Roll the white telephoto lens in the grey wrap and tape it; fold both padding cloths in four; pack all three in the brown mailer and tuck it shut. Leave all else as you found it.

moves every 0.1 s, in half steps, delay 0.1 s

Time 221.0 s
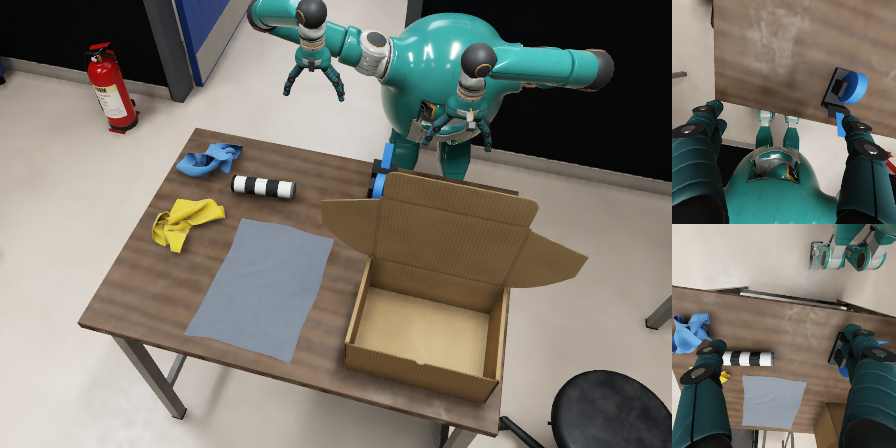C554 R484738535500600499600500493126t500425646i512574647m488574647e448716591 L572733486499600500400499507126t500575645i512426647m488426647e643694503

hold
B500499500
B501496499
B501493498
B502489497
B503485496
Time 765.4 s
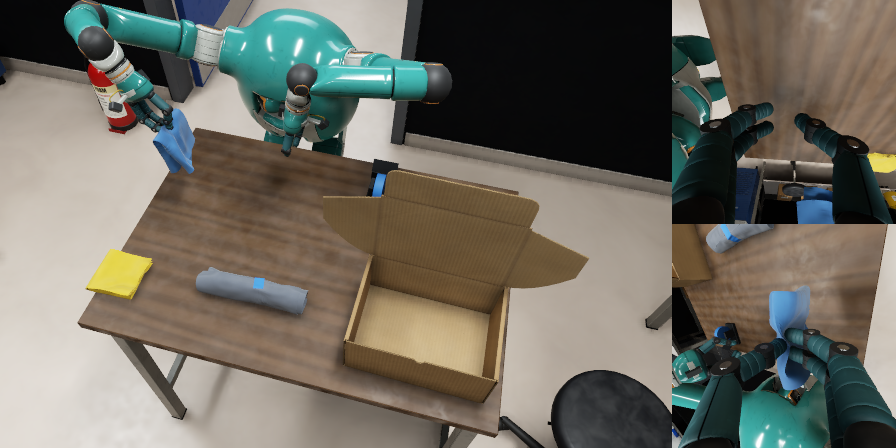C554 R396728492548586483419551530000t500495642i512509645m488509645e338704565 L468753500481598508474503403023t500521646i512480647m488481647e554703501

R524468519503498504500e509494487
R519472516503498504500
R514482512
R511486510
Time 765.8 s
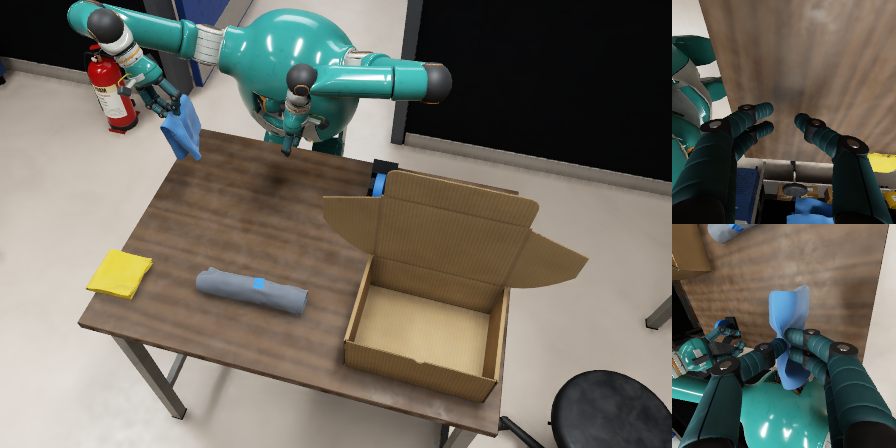C554 R401721497545588485417548530000t500495642i512509645m488509645e340702563 L468753500481598508474503403023t500521646i512480647m488481647e554703501

R505492507
hold
hold
hold
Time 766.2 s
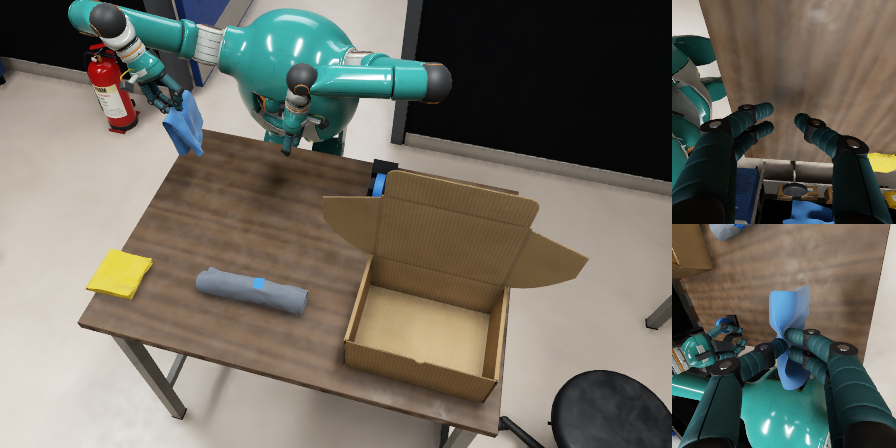C554 R403719498545588485417547529000t500495642i512509645m488509645e340701563 L468753500481598508474503403023t500521646i512480647m488481647e554702501

hold
hold
hold
hold
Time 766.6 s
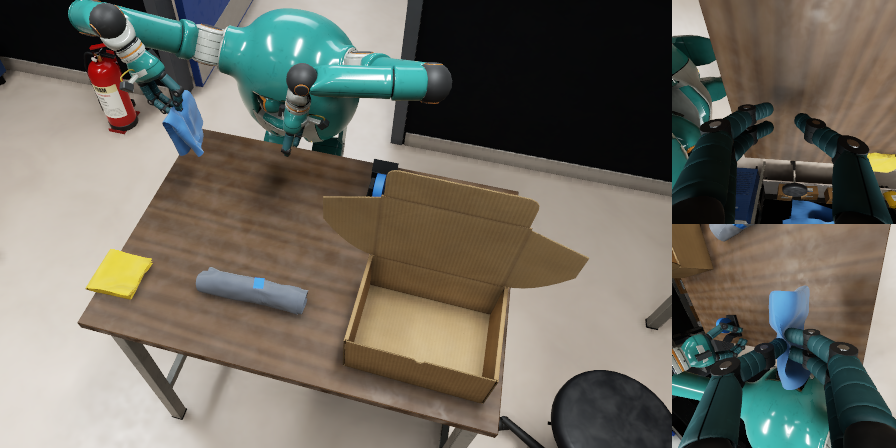C554 R402719498545588485417547529000t500495642i512509645m488509645e340701563 L468753500481598508474503403023t500521646i512480647m488481647e554702501

hold
hold
hold
hold
B499499501
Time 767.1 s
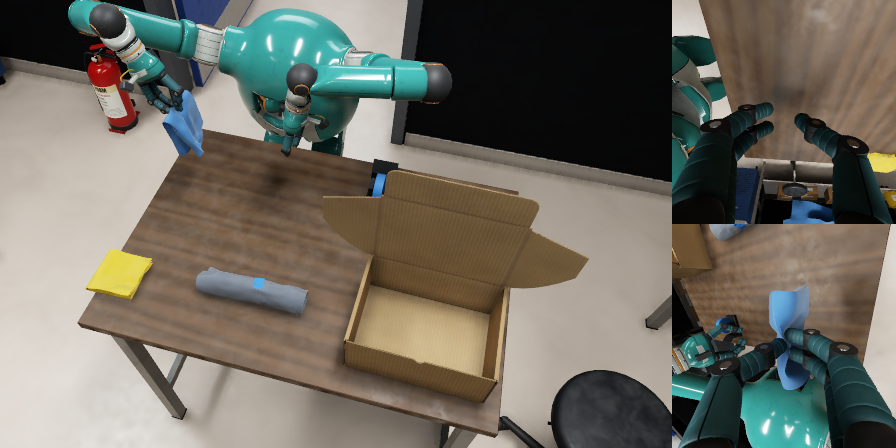C554 R402719498545588485417547529000t500495642i512509645m488509645e340701563 L468753500481598508474503403023t500521646i512480647m488481647e554702501

B496496502
B492491504
R499500502499500502500 B488486506
B484482509
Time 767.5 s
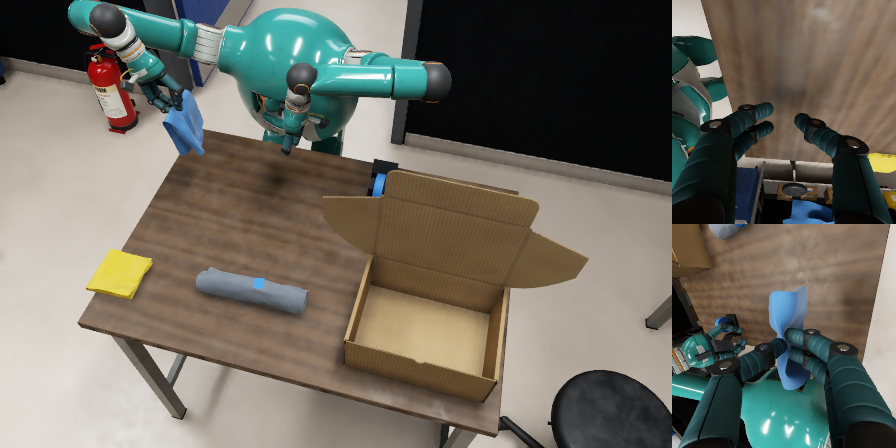C554 R402719500545588485417547529000t500495642i512509645m488509645e339701564 L468753502481598509475503403023t500521646i512480647m488481647e553703504

B480478511
R499498502 B477474512
B475470513
B472467515
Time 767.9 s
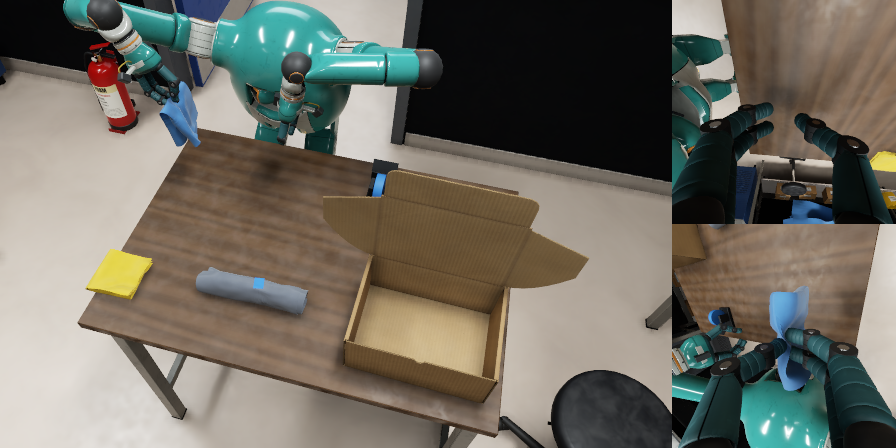C554 R398719508545588486416547526000t500495642i512509645m488509645e334701570 L464753513480598508478503403023t500521646i512480647m488481647e549703517

B470465517
B468464518
B467463518
B467462518
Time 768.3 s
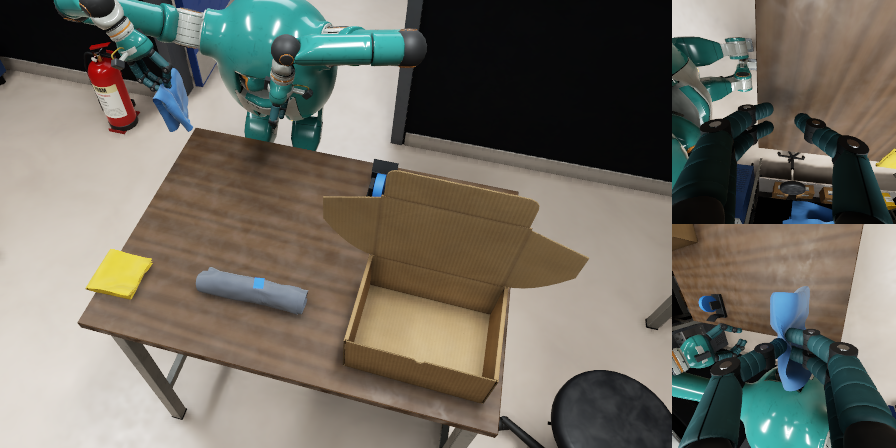C554 R391719521545588488414547522000t500495642i512509645m488509645e324701580 L456753529480598507483503402023t500521646i512480647m488481647e541703537

B468462518
B468462517
B468463517
B470466516
